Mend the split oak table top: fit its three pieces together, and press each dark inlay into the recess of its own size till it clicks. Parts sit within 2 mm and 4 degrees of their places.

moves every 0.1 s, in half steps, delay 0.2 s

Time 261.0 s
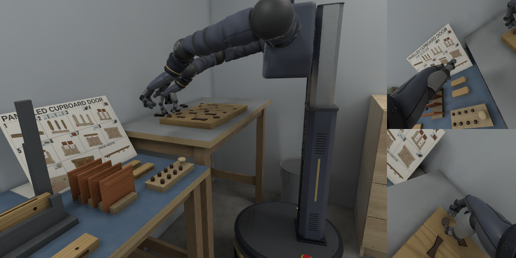C516 R468561547495600501405495530030t515524625i524570626m507569626r490540566l479539559e535499608 L471543466500600500595500470000t564404580i523419605m505416611r487422606l468431591e546483398

Rt500499500i499501500m500499499
Rt500492501i498510502m499492495
Rt500479501i496523501m498481478
Rt500470499i495530498m499476461
Rt501473497i494524496m501485460
Ri495513497m501495477
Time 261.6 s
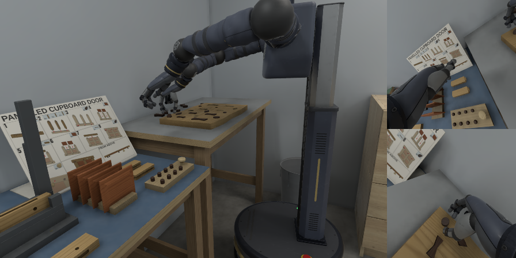C516 R468561547495600501405495530040t515515626i522581628m505558617r490540566l479539559e535499608 L471543466500600500595500470000t564404580i523419605m505416611r487422606l468431591e546483398

Rm501499491
Rm500500495
Rt500499500
hold
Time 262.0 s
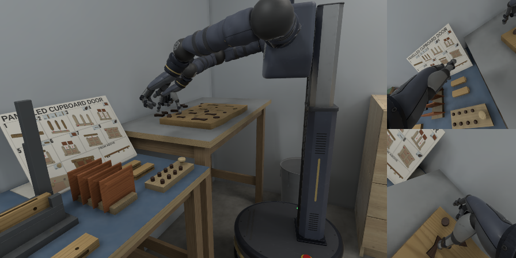C516 R468561547495600501405495530070t515489623i515606624m506543578r490540566l479539559e535499608 L471543466500600500595500470000t564404580i523419605m505416611r487422606l468431591e546483398

hold
Rt500508502i500497501
R499502503500498500500t500516501i500489502
R499504503t500516498i500489501
R501504502499498498500t500511494i500488497
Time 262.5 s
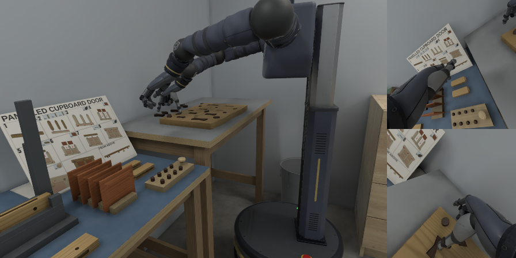C516 R468561547495600501405495530069t515490623i515605624m506543575r490540566l479539559e535499608 L471543466500600500595500470000t564404580i523419605m505416611r487422606l468431591e546483398

R500504500499498498500t500510488i500489491
R498504501499496498500t501510485i501486483
R501506502t501512488i501489486
R499506503500498500500t500505494i501491492
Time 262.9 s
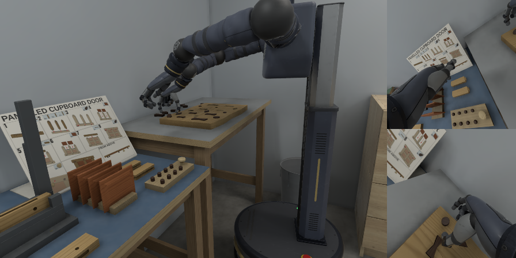C516 R468562547496600501404496528041t516509618i515587622m506543575r490540566l479539559e535500608 L471543466500600500595500470000t564404580i523419605m505416611r487422606l468431591e546483398

R500504500500498500500t499502498i500497498
R500504500499498498500t500501499
R501504502501496497500m500500499r500501499
R499504503t500502500i500499500m501500500r500501500
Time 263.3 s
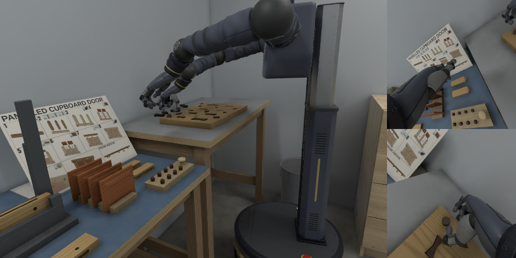C516 R467563547497600501404496526025t516518607i516574608m506543575r490540566l479539559e535500609 L471543466500600500595500470000t564404580i523419605m505416611r487422606l468431591e546483398

R499504503499498498500t500500501m500500499
R499506503499498498500t500499500m500500499r500500499l500500499
R499504503499498498500t500501500m500500501r500500501l500500501
R500504500t500500499i500499500m501500500r500499500l501500500
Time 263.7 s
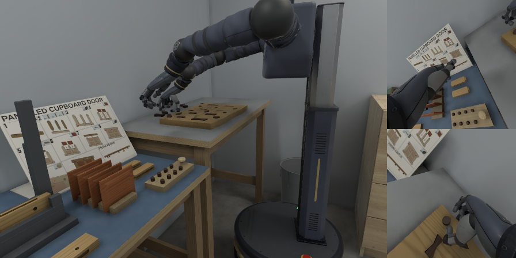C516 R468564548498600500403498524024t516520606i516574608m506543574r490540565l479539559e535500609 L471543466500600500595500470000t564404580i523419605m505416611r487422606l468431591e546483398

R500504500500498500500m500500499r500500499l500500499
R500506500499496498500
hold
R501504502t500500501m500500499
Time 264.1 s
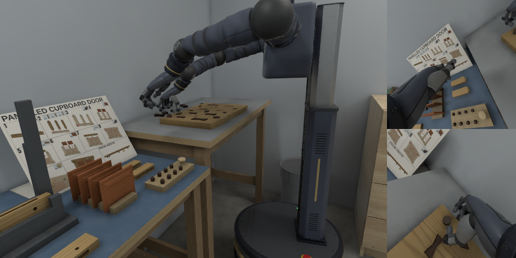C516 R467565548499600500403499523023t516520606i517573608m507543574r490540565l479539559e536501609 L471543466500600500595500470000t564404580i523419605m505416611r487422606l468431591e546483398

R501514502e499500498
R501526502
R500522500t500501500m500500502r500500502l501500502
R500516500
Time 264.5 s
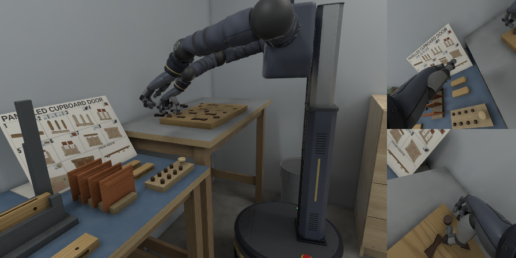C516 R467567548500600499402500522023t516520606i517573608m506543572r490540564l478539558e536501609 L471543466500600500595500470000t564404580i523419605m505416611r487422606l468431591e546483398

R500508500l500500501
hold
Ri500501500
hold
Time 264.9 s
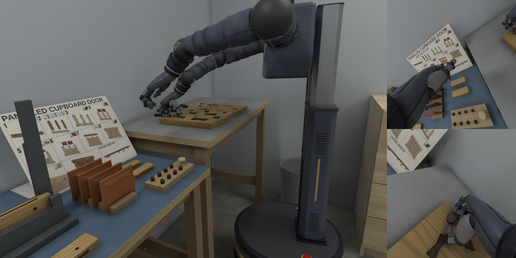C516 R467570548500600499402500522022t516521607i517572607m506543574r490540566l479539560e536503609 L471543466500600500595500470000t564404580i523419605m505416611r487422606l468431591e546483398

hold
Rt501508500i501492501
Rt501504500i500499500
Rt500504499i500497499m500500498r500500498l501500499
Rt501506498i501495498m500500497r500500497l501500497
Rm500500497r500500497
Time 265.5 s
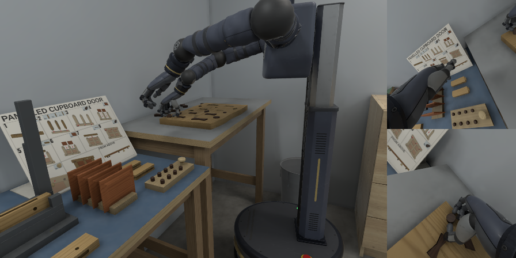C516 R468570548500600499402500522016t517525607i517569607m506543574r490540566l478539560e536503609 L471543466500600500595500470000t564404580i523419605m505416611r487422606l468431591e546483398

Rt501505499i501495499m500500497r500500497l501500497
Rm500500497r500500497
Ri500498500m500500497r500500497l501501498
Rt500501500i500500501m500500497r500500497l500500498
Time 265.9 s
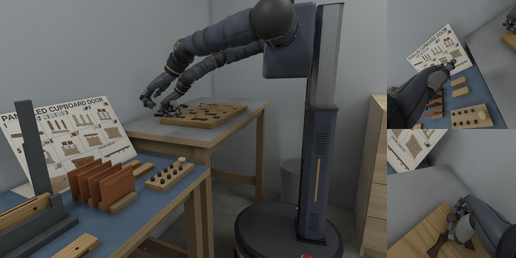C516 R468571548500600499402500522010t517529605i518565606m506544570r490540562l479539556e536503609 L471543466500600500595500470000t564404580i523419605m505416611r487422606l468431591e546483398

R500498500m500500497r500501498l500501498
R498494501m500501498
R497490499l500501499
R500488500t500503499i500497499r499502499
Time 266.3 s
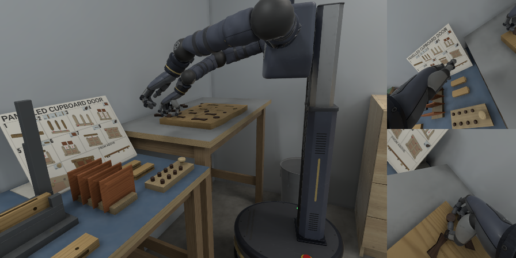C516 R468570548500600499402500522010t517529606i518566607m506544566r491540559l479540553e536503609 L471543466500600500595500470000t564404580i523419605m505416611r487422606l468431591e546483398

R500482500
R500472500
R501474502
Rr500500501
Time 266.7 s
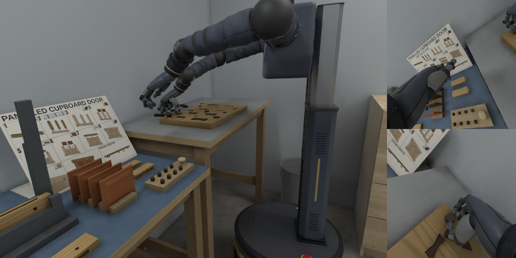C516 R467567548500600499402500522010t517530606i518565607m506544566r490542558l479541553e536502609 L471543466500600500595500470000t564404580i523419605m505416611r487422606l468431591e546483398

R500498500
L500500500
hold
R493496504498498501500
R482488512492498503500
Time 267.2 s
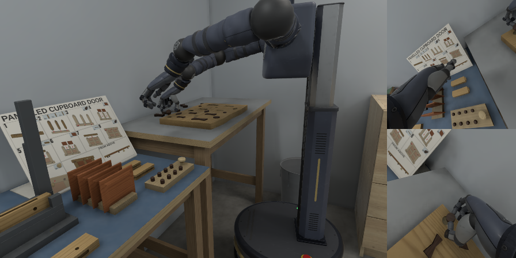C516 R467564548500600499402500522010t517530606i518565607m506544566r490542559l479541553e536500610 L470543466500600500595500470000t564404580i523419605m505416611r487422606l468431591e546483398

R465486523483500504500e507494522
R448494534472500504500
R435500540467500508500
R433508544467500508500i501496499r500500499
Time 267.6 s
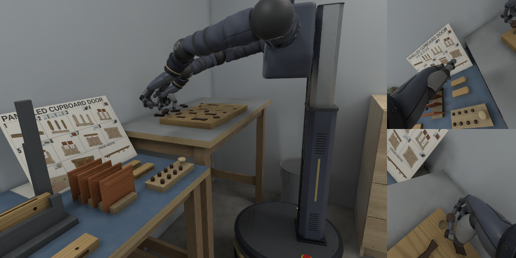C516 R463563550498600493402500521010t517530606i518565607m506544566r490542559l479541553e536500612 L471543466500600500595500470000t564404580i523419605m505416611r487422606l468431591e546483398

R438522541468500506500t501504499m500500499
R445546533471502507500i501495498m500500498r500501498l500501499
R460558524478502507500t501506498i501494498r500501498e505534482
R481552510l500501499
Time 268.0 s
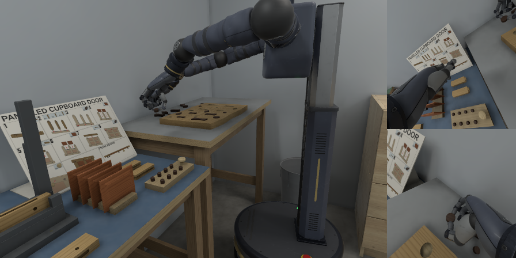C516 R449564558494595469402501521010t517530606i518565607m506545565r490542558l479541553e540505616 L470543466500600500595500470000t564404580i523419605m505416611r487422606l468431591e546483398

R497538502t500507497i501494497
R502522499500500500500t500506498i500495498m500501499r500500499l500500499
R502510499t500503499i500497499
Rm500500501r500500501l501500501
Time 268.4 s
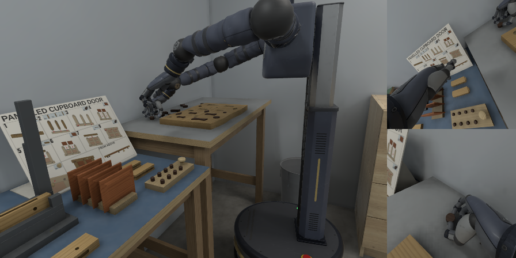C516 R443575561491591460402500521010t517530606i518564607m506544564r490543557l478542552e540511613 L470543466500600500595500470000t564404580i523419605m505416611r487422606l468431591e546483398

Rm500499502
Rm500499502r500499502l501499502
hold
Rt500502499i500498499m500500502
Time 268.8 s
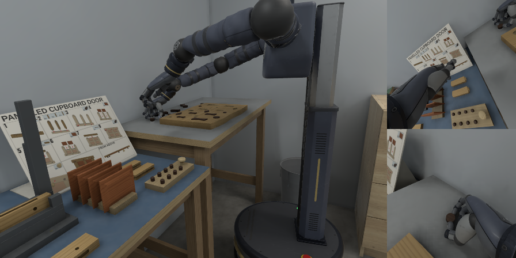C516 R443576561491591460402500521010t517530606i518564607m506545564r490543557l479542552e540511612 L471543466500600500595500470000t564404580i523419605m505416611r487422606l468431591e546483398

Rr500500501l500500501
Rm500500502
Rr500500501l500500501
hold
hold
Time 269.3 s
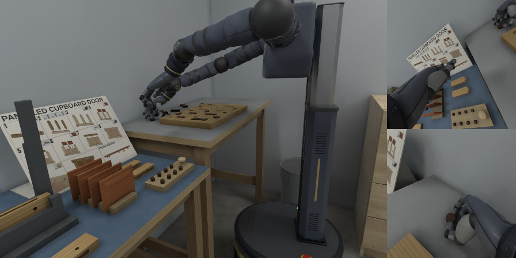C516 R443576561491591460402500521010t517530606i518565607m506544567r490542559l479541554e540511612 L470543466500600500595500470000t564404580i523419605m505416611r487422606l468431591e546483398

Rt500501500i500499500
Rt500500501i500499500
Rt500498500i500501500
Rt499493500i499507500m500500502r500499501l500500501
Rt499491499i499509500m500499504r500500502l500499503
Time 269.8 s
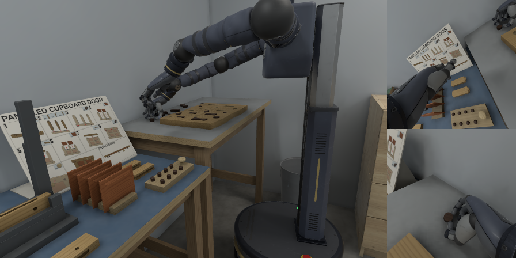C516 R443576561491591460402500521009t517530607i518564607m506544567r490542560l478541554e540511612 L470543466500600500595500470000t564404580i523419605m505416611r487422606l468431591e546483398

Rt499493500i499507500m500499505r500500503l500499504
Rt500496500m500500504r500500503l501499503
Rl501499502
Ri500501500m500500502r500500502
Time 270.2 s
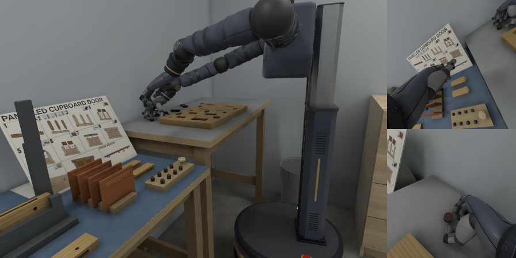C516 R443576561491591460402500521022t516521606i517573607m506543572r490542562l478540557e540511612 L470543466500600500595500470000t564404580i523419605m505416611r487422606l468431591e546483398

R500498500m500500501l500500501
R500492500r500499501
R500484500r500499501
R500472500509500499500
R499456496527500494500r500500501
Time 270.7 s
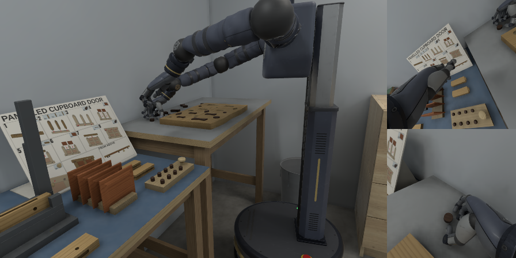C516 R443575561491591460402500521024t517520606i516574607m506544574r490541565l479539559e540511612 L470543466500600500595500470000t564404580i523419605m505416611r487422606l468431591e546483398

R499446491539500491500
R497448492544500490500
R499462496533500492500
R502482499517500496500
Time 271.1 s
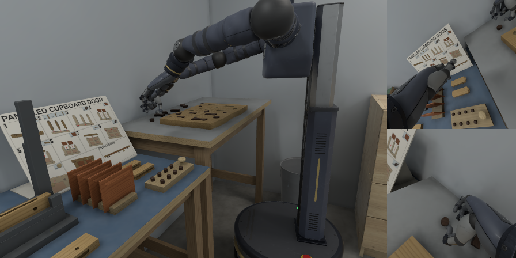C516 R443566561495598480402500522024t517520606i517574607m506544574r490541566l479539559e537504610 L471543466500600500595500470000t564404580i523419605m505416611r487422606l468431591e546483398

hold
hold
hold
R498484497508500497500
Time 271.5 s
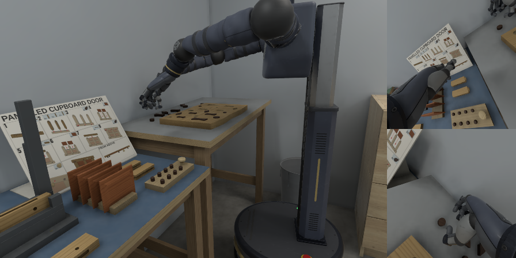C516 R444562561498600492402500522024t517520606i517574607m506544574r490541566l479539559e534499606 L471543466500600500595500470000t564404580i523419605m505416611r487422606l468431591e546483398

R499472496517500496500e486468478
R501478497e492478488
R500492500504500499500e497492495
Re498496497
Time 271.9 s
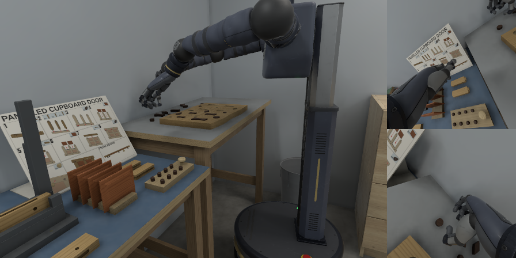C516 R443559561499600499402500521024t517520606i517574607m506544574r490541566l479539559e533496603 L470543466500600500595500470000t564404580i523419605m505416611r487422606l468431591e546483398

hold
hold
Rt500498504i500503506m500500504
Rt501491513i501513515m499504522
Rt502480517i502524516m499527543
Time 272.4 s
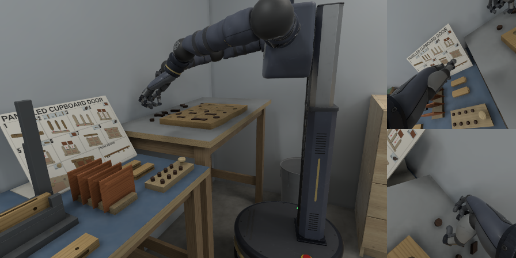C516 R443558561500600500402500522024t517520606i517574607m506544574r490541566l479539559e532495603 L470543466500600500595500470000t564404580i523419605m505416611r487422606l468431591e546483398

Rt499473512i504526509m500552544
Rt498478503i506513502m501555525
Rt497488499i505506500m501534506
Rm501516500
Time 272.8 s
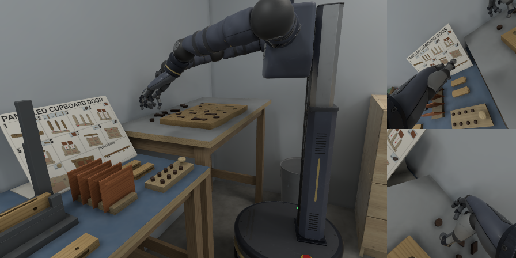C516 R443558561500600500402500522070t518500624i518600625m505569619r490541566l479539559e532495603 L470543466500600500595500470000t564404580i523419605m505416611r487422606l468431591e546483398

hold
hold
R500498500t500504501i500493501m500496499
R501498497500502500500t500512501i500485501m500488499
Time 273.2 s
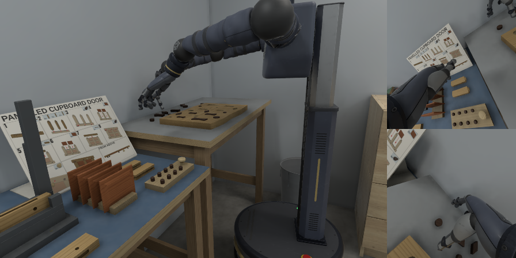C516 R443558561500600500402500522096t515488623i523606624m506606626r490541566l479539559e532495603 L470543466500600500595500470000t564404580i523419605m505416611r487422606l468431591e546483398

R501498497499504503500t500514501i500486501m500489500
R499498496501506504500t500513500i500489500m500487500
R499500496502506503500t500512500i500489500m500488500
R499502496502506503500t500513500i500489500m500488500
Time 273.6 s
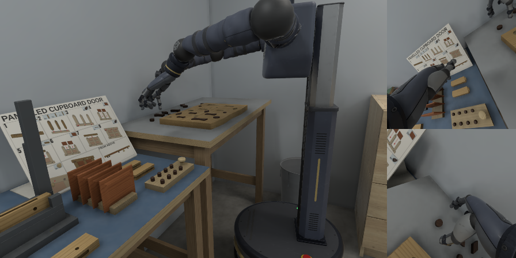C516 R443558560498600500403499524077t515501624i523591626m506595625r490541566l479539559e532495602 L470543466500600500595500470000t564404580i523419605m505416611r487422606l468431591e546483398

R501504497501506504500t500511500i500491500m500488500
R501508497499506503500t500503500i501500500m500499500r500500499
R501512497501504502500t500501500i500497500m500498500r500499500
R501514497501502502500i500498500m500499500
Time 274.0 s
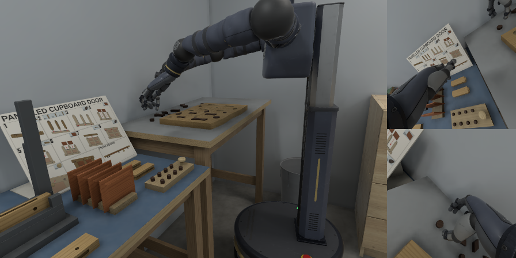C516 R443559559496600501404496528049t515515624i523578626m506579625r490541566l479539559e532495601 L470543466500600500595500470000t564404580i523419605m505416611r487422606l468431591e546483398

R500514500t500502500m500497500r500500499l500500499
R500514500t500501500m500499500r500501500l500500501
R500514500t500503500i500498500m500499500r500501499l500500499
R500512500t500502500i500499500m500498500r500500501l500500501
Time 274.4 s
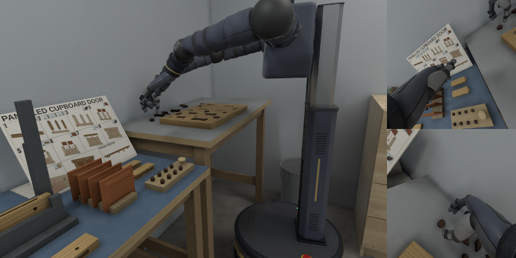C516 R443562559495600501405495530047t515515624i523577626m506578625r490540565l479539559e532497600 L470543466500600500595500470000t564404580i523419605m505416611r487422606l468431591e546483398

R500510500t500503500i500499500r499500500l500500499
Rt500501500i500501500r500500501l500500501e501512497
R500502500
R501502502t500499500
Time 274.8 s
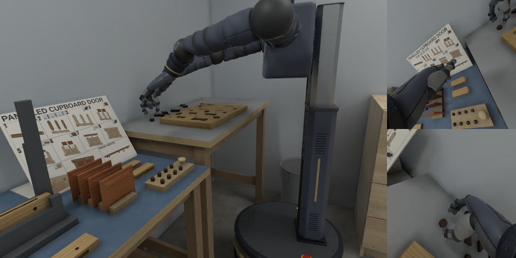C516 R443564559495600501405495530043t515518624i523575626m506577625r490540566l478539559e532498599 L470543466500600500595500470000t564404580i523419605m505416611r487422606l468431591e546483398

hold
hold
R502516499t500504500i500495500m500496500e504518495
R502532499t500505500i500494500m500495500e509536492
R502536499t500505500i500494500m500495500
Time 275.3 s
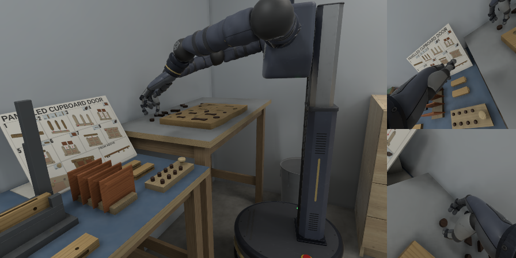C516 R443565559495600501405495530044t515517624i523576626m506576625r490541566l478539560e532500599 L470543466500600500595500470000t564404580i523419605m505416611r487422606l468431591e546483398

R500528500t500501500i500499500m500499500
R500514500t500503500i500498500m500499500r500500499l501500499
R501506502500502500500i500499500m500498500r500499500l501500500
Ri500497500m500498500r500500499l500500499
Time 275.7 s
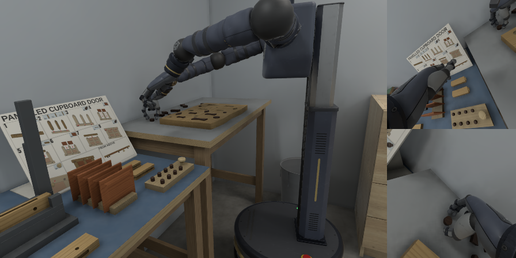C516 R443571559495600501405495529034t515522624i523570626m506571625r490541566l478539560e534506597 L470543466500600500595500470000t564404580i523419605m505416611r487422606l468431591e546483398

Ri500500499r499500500l500500501
Rl500500501
Ri500501500r500500501l501500500
Rt500504500i500497501m500496500
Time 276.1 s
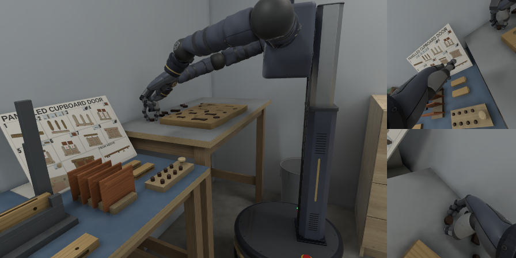C516 R443572559495600501405495530030t515524624i523568625m506570625r490540566l479539560e534506597 L470543466500600500595500470000t564404580i523419605m505416611r487422606l468431591e546483398

Rt500505500m500495500
Rt500505500i500495500m500495500
Rt500505500i500494500m500495500
Rt500503499i500497499m500499499
Rt500507498i500497499m500498499r500500498l500500498
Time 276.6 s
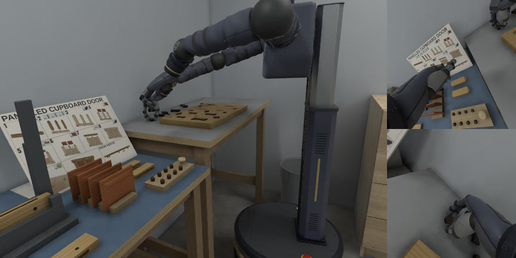C516 R443572559495600501405495530022t515528625i523565626m506565625r490540566l479539560e534506597 L470543466500600500595500470000t564404580i523419605m505416611r487422606l468431591e546483398

Rt501511496i499496498m500496498r500500497l500500497
Rr500500497
Rt501510497i499494498m500494498r500500497l501500497
Ri499493498r500500497
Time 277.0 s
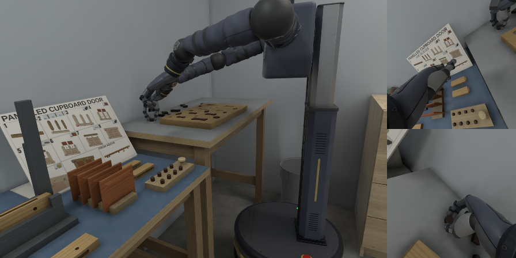C516 R443572559495600501405495530019t515530624i524564625m506564625r490540564l479539558e534506597 L470543466500600500595500470000t564404580i523419605m505416611r487422606l468431591e546483398

Rr500500497l501501498
Rr500500497l500500498
hold
R500496500t501511497r500501497l500500498
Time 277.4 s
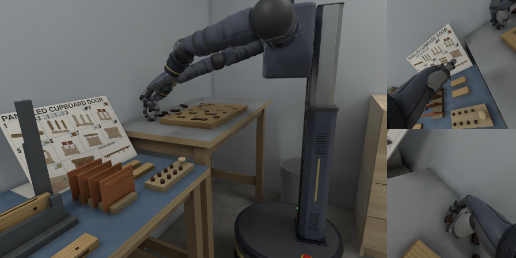C516 R443572559495600501405495530018t515531624i524563625m506564625r490540560l480540555e534506597 L470543466500600500595500470000t564404580i523419605m505416611r487422606l468431591e546483398

R500482500
R503464498l500501499
R521448491r499501499l500501499
R540444481
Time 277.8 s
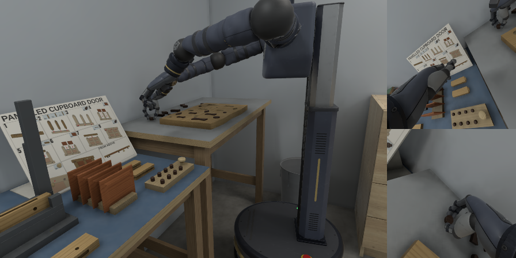C516 R443569559495600501405495530018t515531624i524563625m506564625r491541557l479540552e534505597 L470543466500600500595500470000t564404580i523419605m505416611r487422606l468431591e546483398

R559462473e504482536
R571484466r500501499l500501499e504488528
R576496462e507502522
R574502463e508510516
